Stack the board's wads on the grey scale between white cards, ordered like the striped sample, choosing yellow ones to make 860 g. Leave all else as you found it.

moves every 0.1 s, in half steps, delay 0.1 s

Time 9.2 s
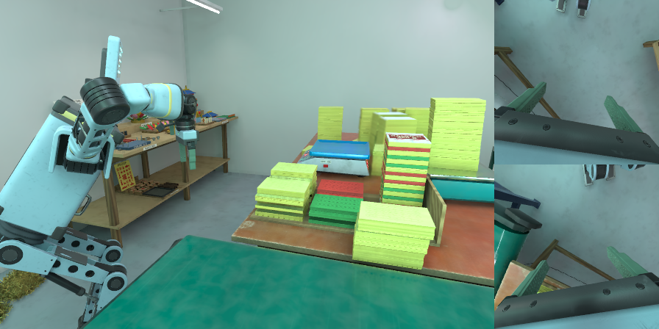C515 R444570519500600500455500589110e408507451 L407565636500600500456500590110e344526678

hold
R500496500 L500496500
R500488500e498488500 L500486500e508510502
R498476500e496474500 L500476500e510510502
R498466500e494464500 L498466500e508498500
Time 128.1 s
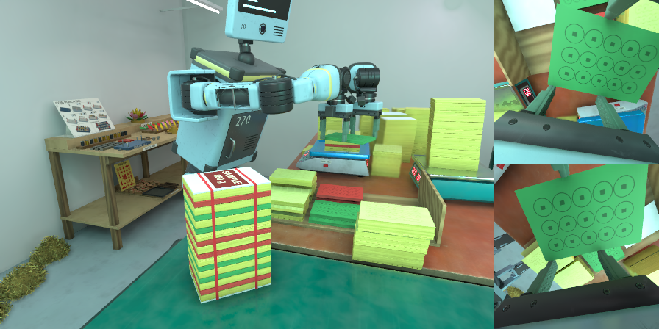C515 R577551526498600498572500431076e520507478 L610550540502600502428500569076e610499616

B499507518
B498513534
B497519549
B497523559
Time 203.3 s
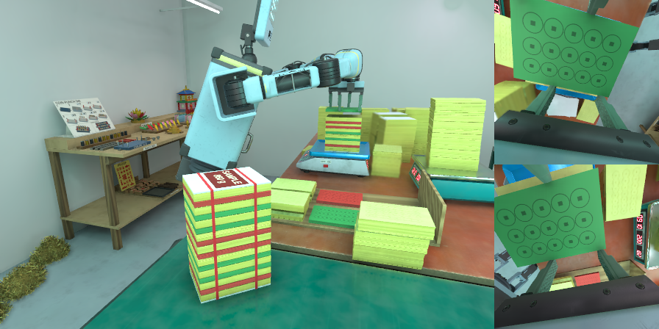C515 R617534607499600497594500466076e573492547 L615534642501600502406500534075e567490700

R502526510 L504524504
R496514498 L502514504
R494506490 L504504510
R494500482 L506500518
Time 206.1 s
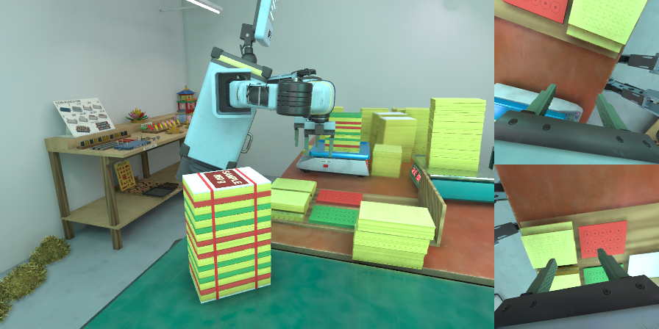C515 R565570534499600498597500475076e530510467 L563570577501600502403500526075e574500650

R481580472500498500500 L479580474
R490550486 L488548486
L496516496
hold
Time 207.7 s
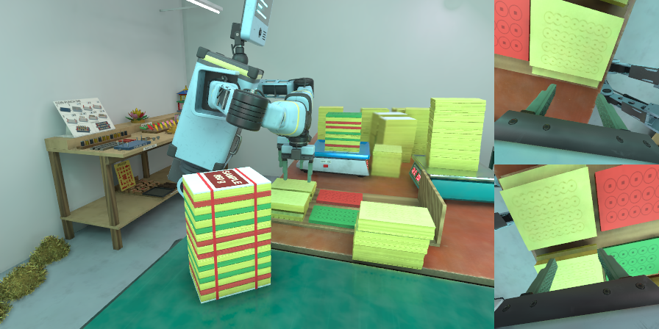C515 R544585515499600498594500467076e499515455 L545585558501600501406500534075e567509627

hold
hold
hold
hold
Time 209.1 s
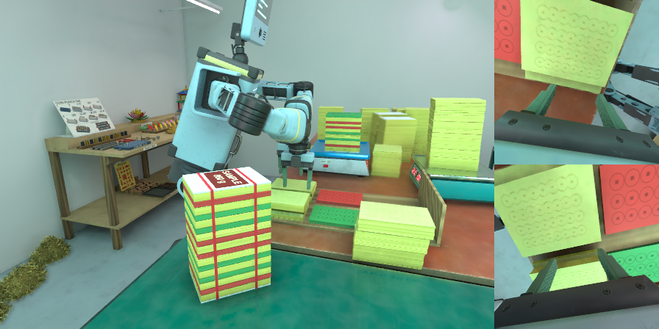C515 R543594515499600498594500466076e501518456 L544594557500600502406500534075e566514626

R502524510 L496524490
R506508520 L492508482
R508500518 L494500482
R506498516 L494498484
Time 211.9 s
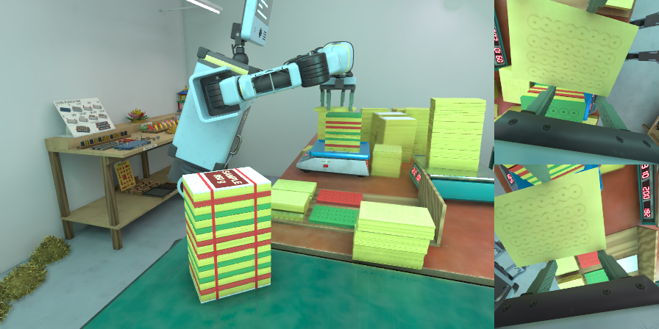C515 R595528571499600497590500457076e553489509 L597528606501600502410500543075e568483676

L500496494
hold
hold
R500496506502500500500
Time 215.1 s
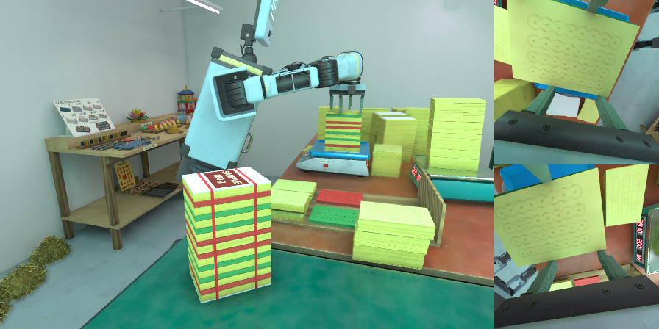C515 R619537609499600497594500466076e573492550 L617537644500600502406500534075e567490701

R492500482 L506500518
R492496480 L506496520
R497480472500494500500 L504478520500496500500
R499460460500488500500 L502460516500488500500
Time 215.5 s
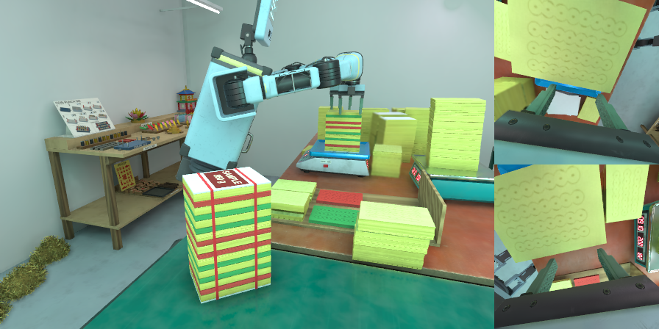C515 R617537605499600498594500467076e573493545 L618537648500600502406500533075e566490703

R493454438500482502500 L498454500500480500500
R488458420500474502500 L496460476500474500500e502470478
R478468412500470500500 L499466442500472500500
R470476409500470500500e480480406 L504474418502470500500
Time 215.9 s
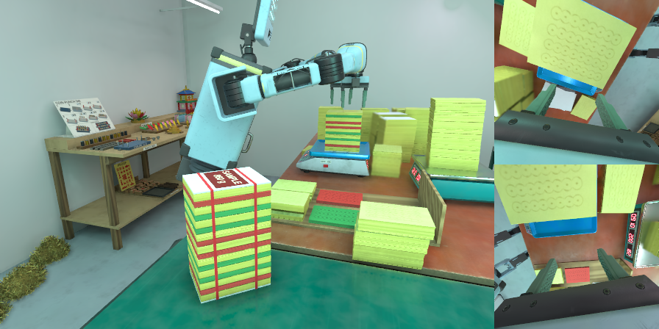C515 R615527591500600498599500483076e572488533 L618528646500600501402500517075e565486702

R468486407500470502500e472482403 L504486408502470500500
R470494411500472502500e472492413 L502494410500472500500
R479502428500476502500e475500431 L496502406498476500500
R489512446500480502500e483510452 L488512404500480500500
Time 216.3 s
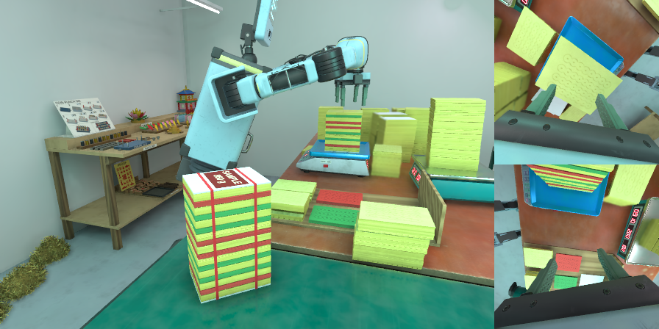C515 R608525571500600498600500505076e566485512 L618525626500600502400500496075e570482686

R495516460500484500500 L484516406500484500500
R497526462500488500500 L484526408500486500500
R495540452500492500500 L486542414
R491558438 L488558424
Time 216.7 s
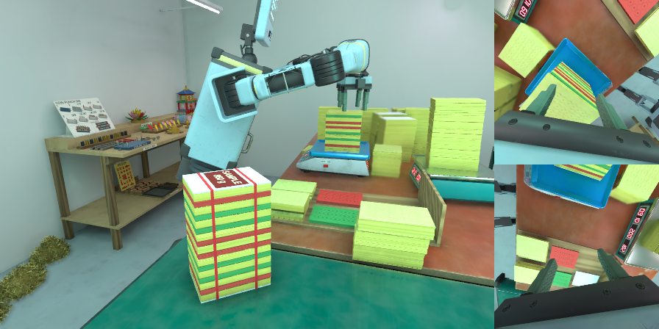C515 R607529562501600499599500516076e563488502 L615530605499600502401500484075e573483670

R491576444 L491574442
R493586460 L493586460
R496594480 L496596480
R500596494 L500596494
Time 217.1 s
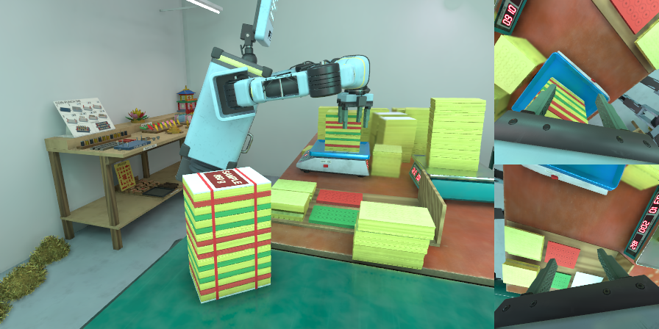C515 R605547551501600499599500517076e558497492 L613547593499600502401500484075e575491659

R500594500 L500594500e506542500
R500582502 L500582500
R500552500 L498550500
hold
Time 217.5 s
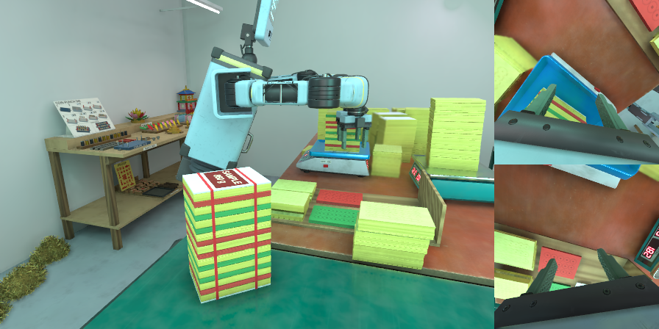C515 R605566551500600498599500517076e558506491 L613566593499600502401500484075e576500659

R500498500
L500500500
hold
hold
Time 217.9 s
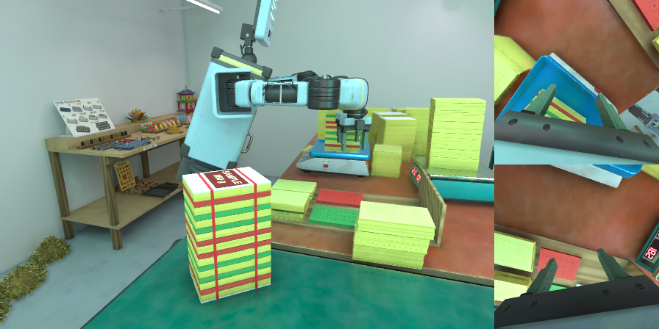C515 R605566551501600498599500517076e558508491 L613566593499600502401500484075e576501659

B500498497
B501494486
B501488472
L500500496 B502482458
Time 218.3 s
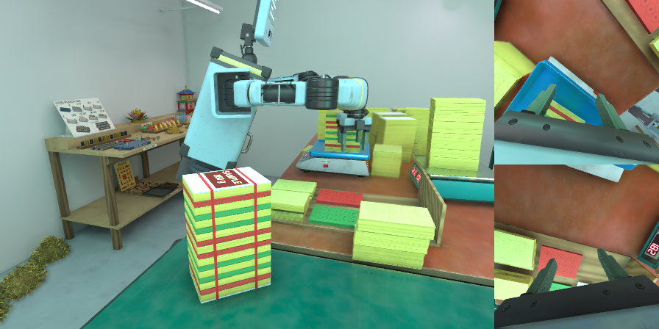C515 R604566548501600498599500515076e556508488 L613566590500600502401500486075e577502656

B502476447
B502472438
B502470432
B503469428
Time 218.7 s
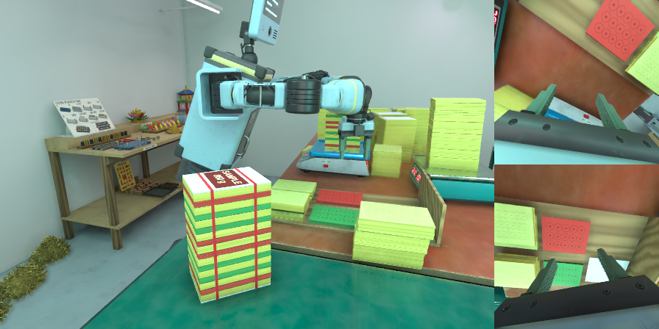C515 R592566514500600498600500497076e538508468 L608567555500600502400500504075e584502631

B503469429
B502470434
B502473441
B502478449
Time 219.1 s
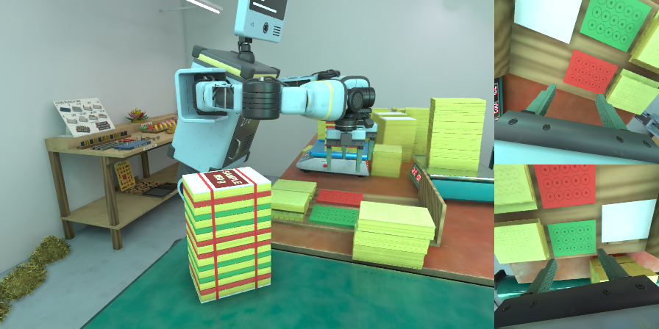C515 R571567478500600499597500476076e508508445 L595567515500600502403500525075e588502594

B501484461
B501490475
B501496490
hold
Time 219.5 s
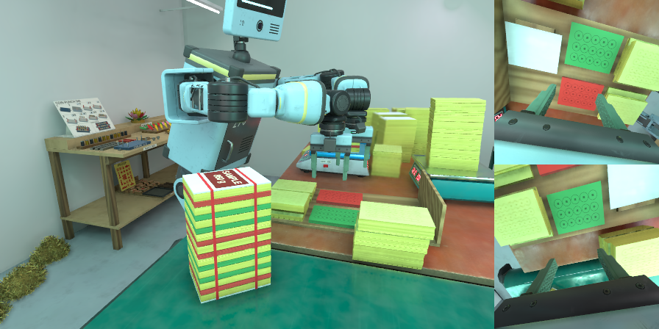C515 R558566463500600499594499466076e488508435 L585566496501600502406500535075e586502572

hold
hold
hold
hold
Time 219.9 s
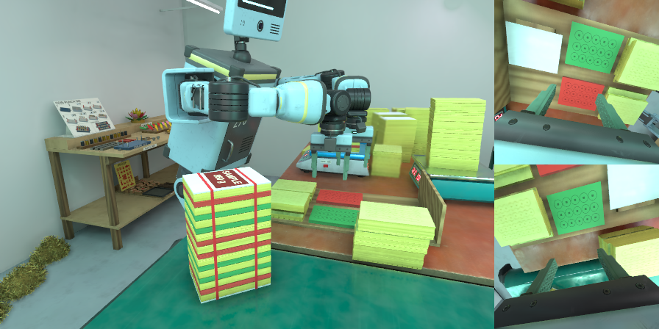C515 R558566464500600498594500466076e488508435 L586566497501600502406500535075e587502572

hold
hold
R498532502 L498532502
R496566502 L498566502
R496586504 L498586500
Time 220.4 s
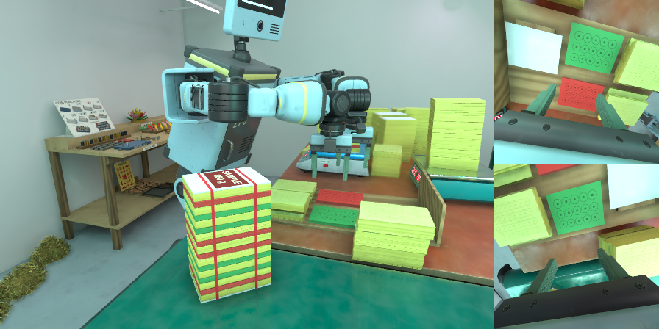C515 R558569464500600498594499466076e488509435 L586569497501600502406500535075e587503572

R498588504500502500500 L498588500500502500500
R496584506 L496584502
R496572504 L496572502
R498542502 L498542502
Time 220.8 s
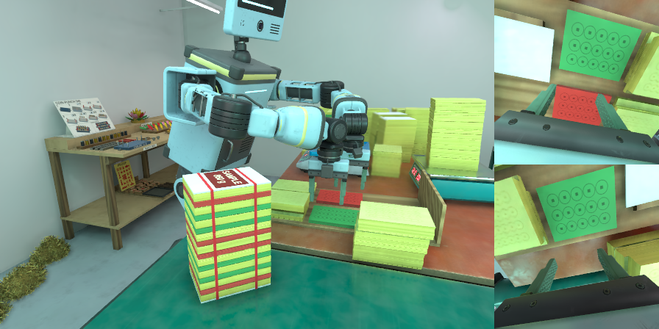C515 R557588465499600498594500465076e489518436 L585588497500600502407499536075e585514571

R500514502 L500514502
hold
R500500500
hold
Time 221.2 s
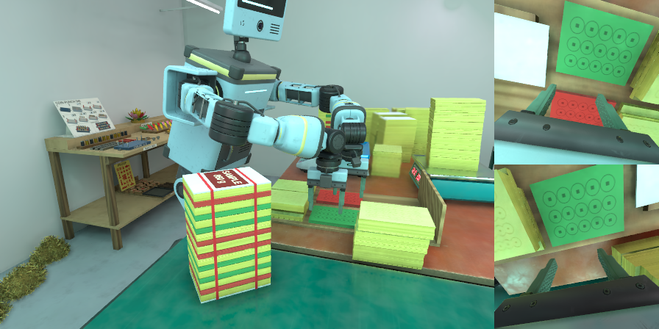C515 R557593465499600498594500465076e489521436 L585593498500600502407500536075e585517570

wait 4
R500500502
hold
hold
hold
R502530502 L498530496
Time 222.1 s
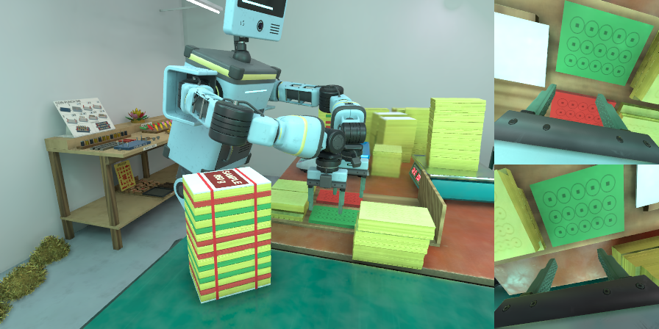C515 R557593465500600498594500465076e489521436 L585593498500600502407500536075e585517570

R502560502 L498560492
R500562500e510524508 L496562494
R502542500 L500542496498498498500
R504522510 L496524492
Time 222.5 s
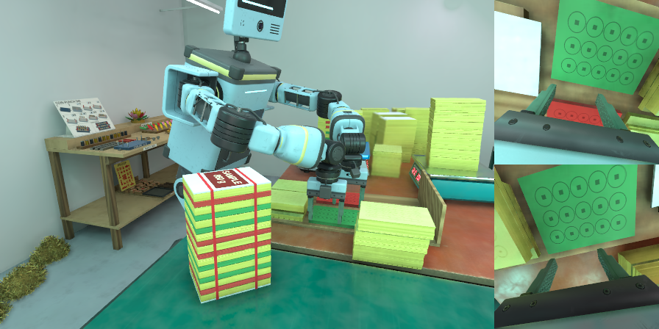C515 R557603465499600498594500465076e491525438 L585603496500600502407499535075e582523568

R506506520 L492506484
R506500518 L492498482
R506500518 L492500482
hold
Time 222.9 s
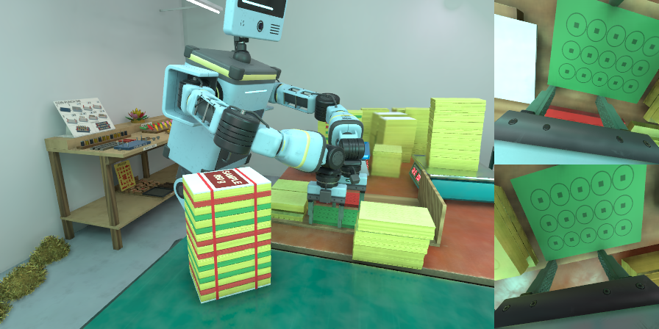C515 R558606467499600497593500464076e492526439 L584606495501600503406500535075e580525566

R506498516 L492496488
R506482514 L496480492
R510458516 L500458496
R517432524 L508432508
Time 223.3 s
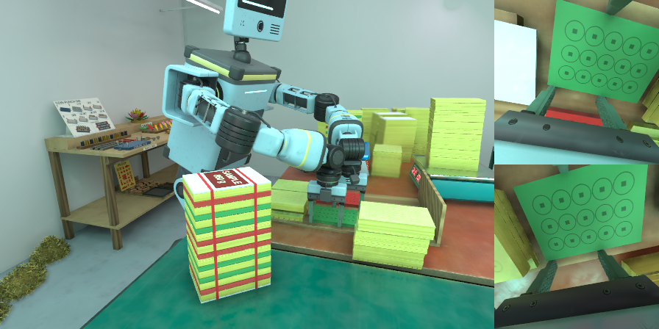C515 R558605468499600497593500464076e493526439 L584605494501600503407500536075e579524565

R523418534 L516416518498500502500
R527408541502504500500 L526408521498504502500
R527406547502510500500 L530408521498510502500
R525408549502514498500e530454515 L532408521498516502500
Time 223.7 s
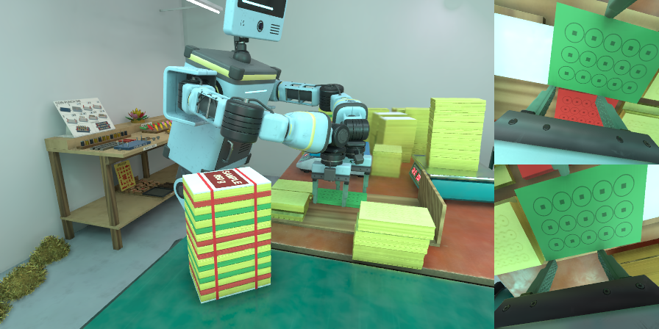C515 R563588473499600497593500462076e497519440 L589588498502600503407501537075e586514571

R525406551504518498500 L534406521498520502500
R525406553504520498500 L534406521498520502500
R525408553502520498500 L534408521498520502500
R527408553502520500500 L534408519498520502500e508450524
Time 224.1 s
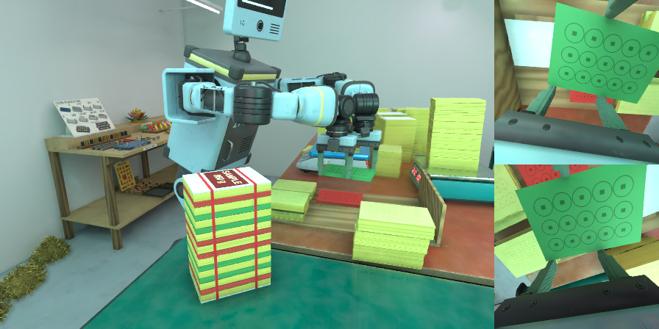C515 R567571481499600498587500451076e503509443 L595571503502600502413500549075e591503578

R527408553502520500500 L534408519498520502500e504448520
R527408553502520498500 L534408519498520502500e502452520
R527410553502518498500 L532410521498520502500e502460518
R529408553502518498500 L534408521498520502500
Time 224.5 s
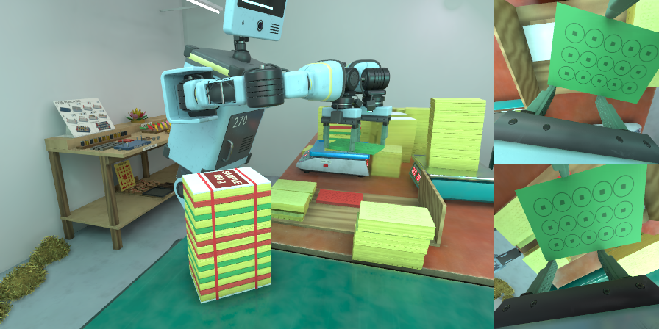C515 R573549493498600498577500436076e511500450 L605549509502600502423500564075e592493584

R529410553502516498500 L532410521498516502500
R529414549502514498500 L530412521498514500500
R527422545502512498500 L526422521498512500500
R517452528 L512452510
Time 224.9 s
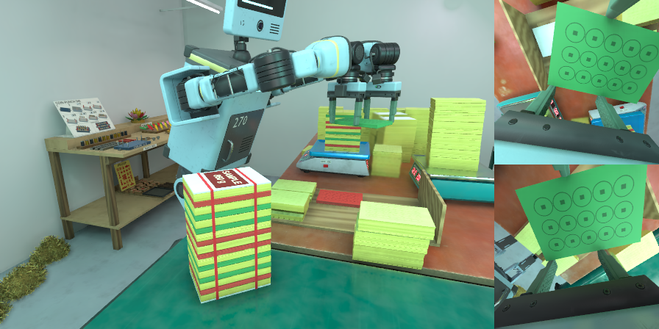C515 R579530503498600498567500426077e518489461 L613530514502600502433500574075e591485587

R508482512 L500484500500502502500
L496498494
hold
hold
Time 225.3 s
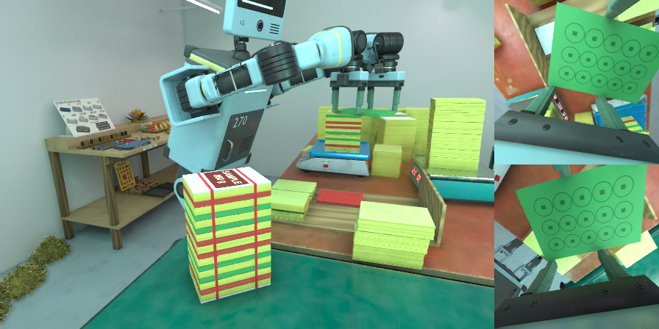C515 R581524506498600498564500423077e520486465 L615524516502600502436500577075e591483587

hold
B500502504
B499505515
B497510530
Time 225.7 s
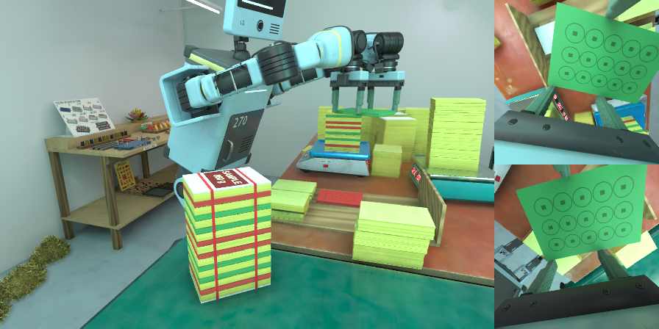C515 R581524506498600498565500424077e521486465 L615524516502600502435500576075e591482588

B496516544
B495520555
B494522563
B493524568
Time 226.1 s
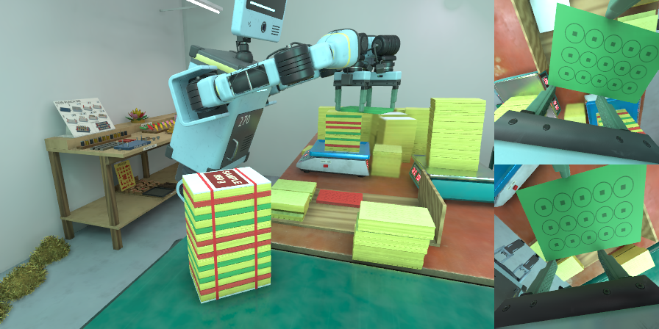C515 R590524526498600498574500432077e535486478 L623524541502600502426500568075e589482608

B493525571
B493524570
B494522565
B495520558
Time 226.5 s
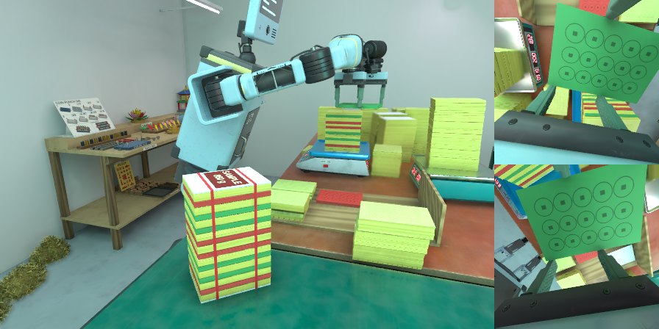C515 R600524563499600497586500450077e556486503 L628524584501600502414500550075e581482642

B496516546
B497512534
B498507519
hold
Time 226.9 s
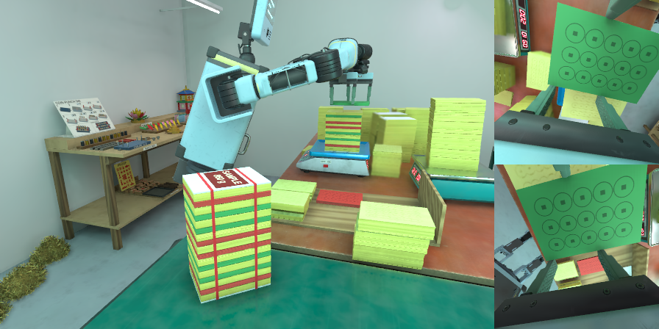C515 R601524589499600497593500463077e567486524 L627524614501600502407500537075e572482665

hold
hold
hold
R498500508502498500500 L496498498498498500500
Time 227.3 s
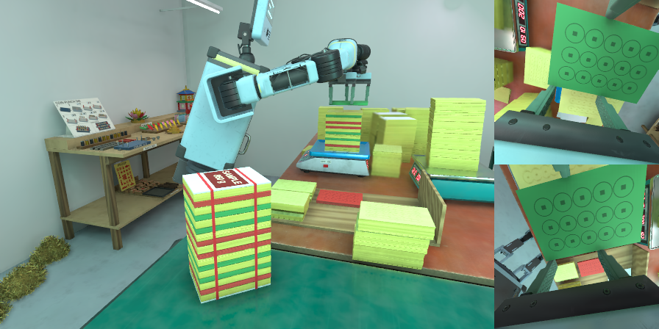C515 R601524590499600497593500464077e568486525 L626524615501600503407500536075e571482666

hold
hold
R500498502
L498500494
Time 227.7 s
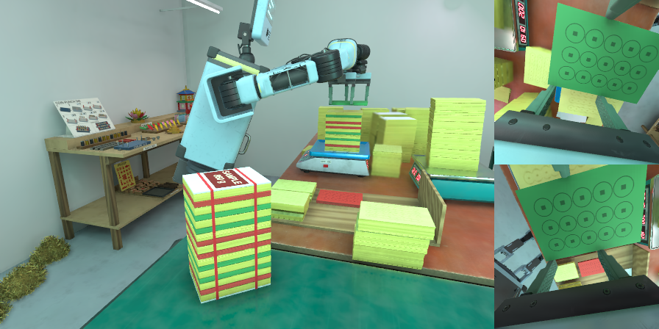C515 R601524590499600497593500464077e568486525 L626524616501600502407500536075e571482667

hold
R500500500500500500500 L500500500500500500500
hold
R500500500
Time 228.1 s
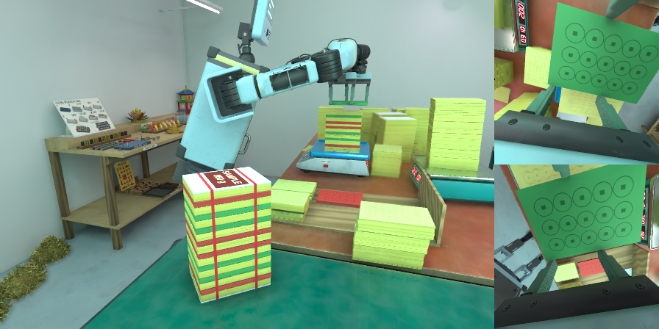C515 R601524590499600497593500463076e568486525 L626524616501600503407500536075e571482667

hold
hold
R507502536e497484532 L503500534
R515504572500496500500e497480572 L511504570500498500500
R518510592e496494590 L512510590498496500500
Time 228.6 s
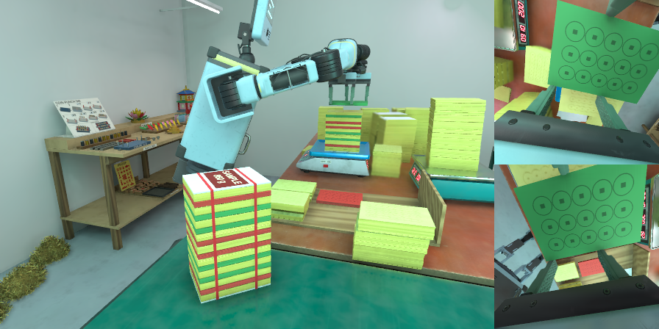C515 R602524592499600497593500464076e568485528 L627524618501600503407500536075e571483669

R516518590500496498500 L512518588498496500500
R513530570502496498500 L509530568500496502500
R509536544 L507534544
R506536522502498500500 L504534520500498500500
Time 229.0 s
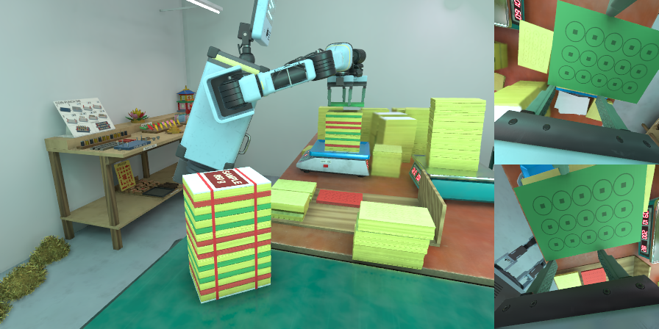C515 R605528610499600497594500466076e567485546 L630528637501600503406500534075e569485682

R502528508 L500528508
R498516496 L502516508
R494504486 L504504514
R494500480 L506500518
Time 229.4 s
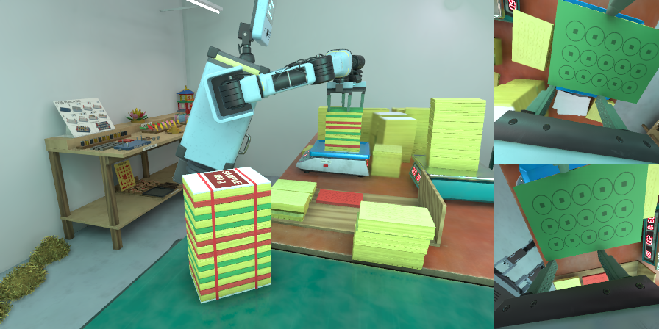C515 R606534613499600497594500467076e568489548 L630534640501600503406500533075e569488685

R494494482 L506496518
R496468490 L504470512
R498438496 L502438504
R498416496 L500414500
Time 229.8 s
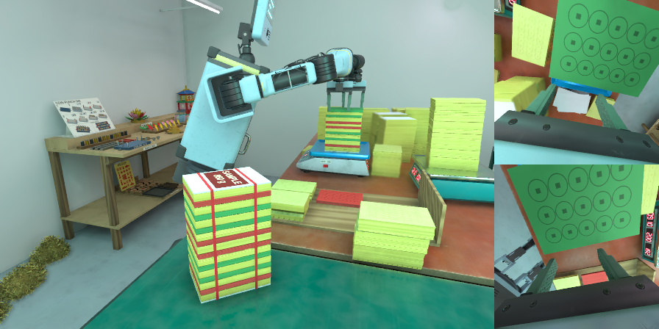C515 R605533609499600497594500467076e568487544 L631533643501600503406500533075e568487686

R494408488500498500500 L498408502500498500500
R489414464500496500500e482446478 L494414498500496500500e496474486
R481432440500494500500e483444444 L488432490500494500500e494462478
R474462419500494500500e482448414 L481464472500494500500
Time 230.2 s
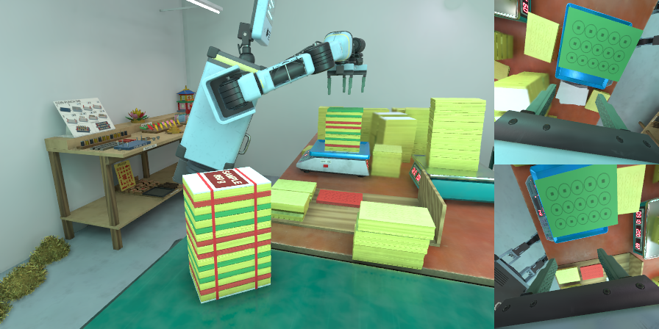C515 R603513606499600498595500468076e565477543 L631512644501600502405501531075e567480681

R472486407500494500500e484470398 L469486457500494500500
R476512403500494502500e490498396 L457514447500494502500
R484526406500494502500 L449526441500492500500
R488538412500494502500 L443538437500494500500
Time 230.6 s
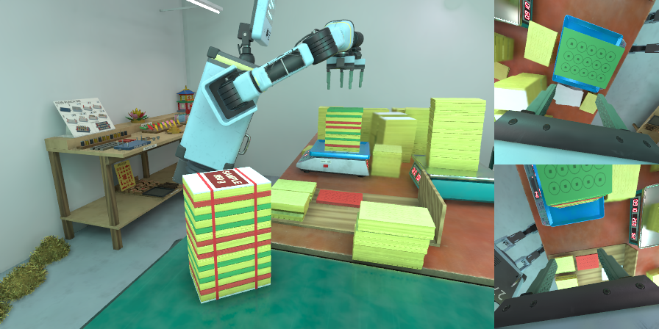C515 R597509586500600498596499473076e561470522 L624508635501600502404500527075e566476680

R488544416498494502500 L441548433500494502500
R486548420498494500500 L443552433500494502500
R488554422500494500500 L445554433498494500500
R488556424500494502500 L447556435498494500500
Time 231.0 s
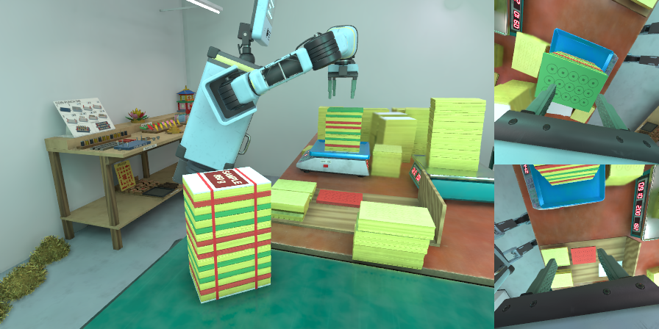C515 R594518568500600497597499477076e558476503 L612518621501600503402500522075e567478680

R488558426500496502500 L449558437
R489560430500496500500 L449562437500496502500e511514472
R489562430500494500500 L451564437500494502500e511514468
R489564432500494500500e467532445 L451564437500494500500
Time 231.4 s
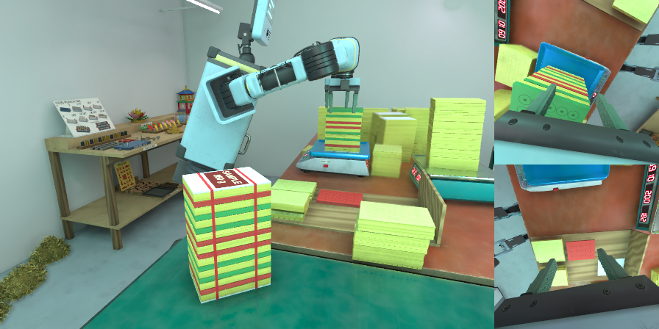C515 R592531551500600497598500481076e553485487 L600531607501600503402500518075e569482676

R489566434500496502500 L453568441500496500500
R491564436500496500500 L453566441498496500500
R491568438500496500500 L453568443498496500500
R491570444500494500500 L455570443500496500500
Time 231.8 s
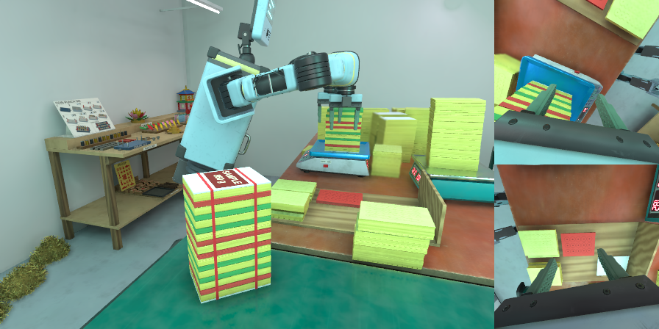C515 R589545537500600498599500485076e545493475 L590546593501600503401500515075e572486667

R491570450 L457570441500496500500
R489570456500496500500 L463572439500496500500
R487570464500494500500 L469570437500494500500
R487574472 L471574437
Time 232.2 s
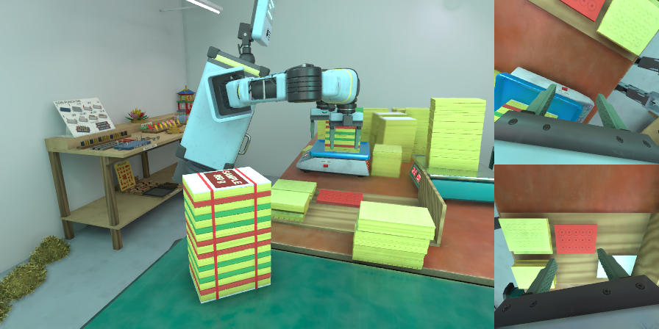C515 R587561525500600498599500488076e538501468 L581562580501600503401501511075e574494655

R486574480500496500500 L475574441498496500500
R490576490500494500500 L481578448498494500500
R494572498 L485572458
R498542502498498500500 L492542476500498500500
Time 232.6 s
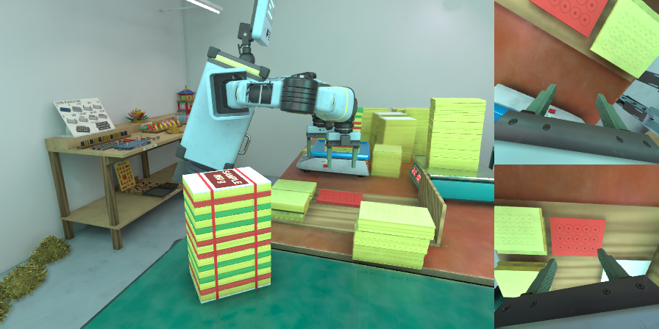C515 R584577521500600498600500492076e535508465 L575579567500600503400500507075e573504640

R500512502 L498512492e496500490
hold
L500500502
hold
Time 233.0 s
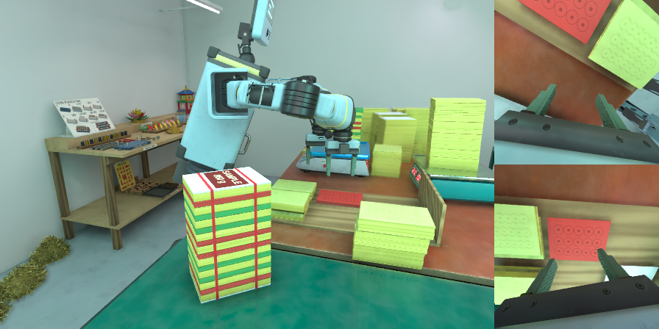C515 R584583521500600497600500493076e536510466 L574584564500600503400500506075e572507636

hold
hold
R502500498
hold
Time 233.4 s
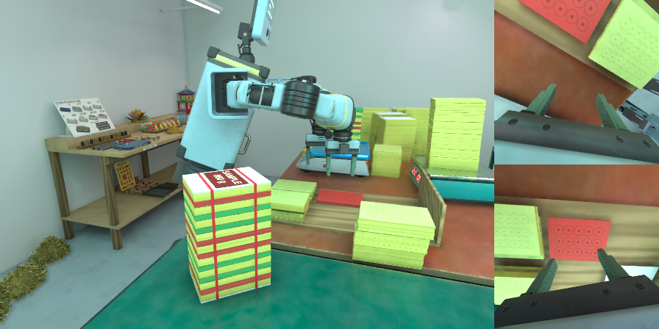C515 R584583521500600497600500493076e536510466 L574584564500600503400500506075e572507637

hold
hold
B497498496
B490492483
B480485465
